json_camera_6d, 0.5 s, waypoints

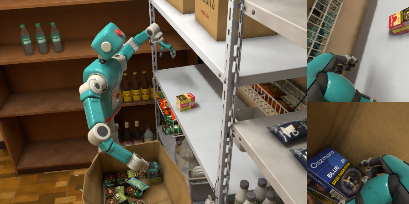R -5 331 1580, 1 60 80, 97 -20 13, 47, tips 10 -8 81, 10 69 82, 4 29 49, -7 27 44, -14 26 39. L 76 -255 1811, 5 86 51, -94 -13 31, 63, tips 10 8 81, 14 -69 82, 3 -70 83, -8 -70 80, -19 -69 68. Camera 1829, -5 -86 -51
{"right": {"position": [-0.005, 0.331, 1.580], "rotation": [-0.242, -0.774, 0.585, 0.970, -0.202, 0.135], "gripper": 0.047, "thumb": [0.010, -0.008, 0.081], "index": [0.010, 0.069, 0.082], "middle": [0.004, 0.029, 0.049], "ring": [-0.007, 0.027, 0.044], "little": [-0.014, 0.026, 0.039]}, "left": {"position": [0.076, -0.255, 1.811], "rotation": [-0.329, 0.499, -0.802, -0.943, -0.128, 0.307], "gripper": 0.063, "thumb": [0.010, 0.008, 0.081], "index": [0.014, -0.069, 0.082], "middle": [0.003, -0.070, 0.083], "ring": [-0.008, -0.070, 0.080], "little": [-0.019, -0.069, 0.068]}}

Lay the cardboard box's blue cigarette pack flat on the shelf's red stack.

{"right": {"position": [-0.001, 0.340, 1.586], "rotation": [-0.242, -0.774, 0.586, 0.970, -0.202, 0.135], "gripper": 0.047, "thumb": [0.010, -0.008, 0.081], "index": [0.010, 0.069, 0.082], "middle": [0.004, 0.029, 0.049], "ring": [-0.006, 0.026, 0.044], "little": [-0.014, 0.026, 0.039]}, "left": {"position": [0.076, -0.255, 1.811], "rotation": [-0.328, 0.500, -0.801, -0.943, -0.127, 0.307], "gripper": 0.063, "thumb": [0.010, 0.008, 0.081], "index": [0.014, -0.069, 0.082], "middle": [0.003, -0.070, 0.083], "ring": [-0.008, -0.070, 0.080], "little": [-0.019, -0.069, 0.068]}}
